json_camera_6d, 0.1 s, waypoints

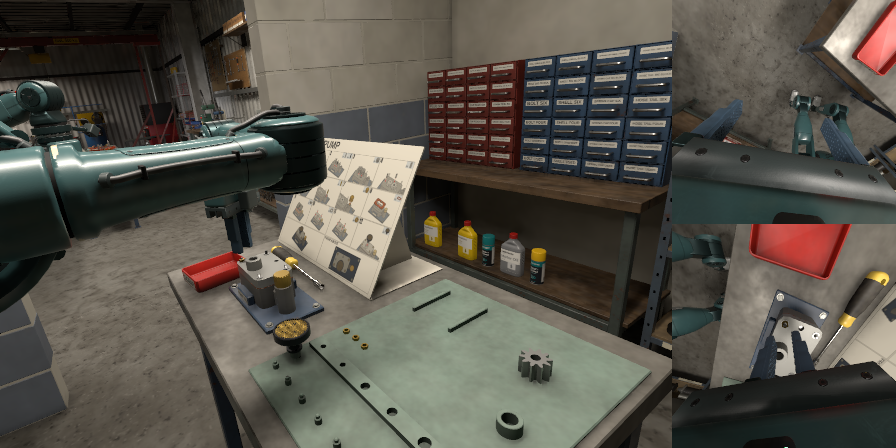R -187 40 772, 10 94 32, 37 -34 87, 22. L -567 -57 842, 10 94 33, 81 11 -57, 110. Base. Camera 376, -10 -94 -33
{"right": {"position": [-0.187, 0.040, 0.772], "rotation": [-0.922, -0.030, 0.385, 0.372, -0.335, 0.866], "gripper": 0.022}, "left": {"position": [-0.567, -0.057, 0.842], "rotation": [0.575, -0.323, 0.752, 0.812, 0.110, -0.573], "gripper": 0.110}, "base": [0.000, 0.000, 0.000]}

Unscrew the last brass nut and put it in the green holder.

{"right": {"position": [-0.194, 0.045, 0.782], "rotation": [-0.883, -0.066, 0.465, 0.458, -0.338, 0.822], "gripper": 0.022}, "left": {"position": [-0.566, -0.057, 0.842], "rotation": [0.575, -0.322, 0.752, 0.812, 0.109, -0.574], "gripper": 0.110}, "base": [0.000, 0.000, 0.001]}
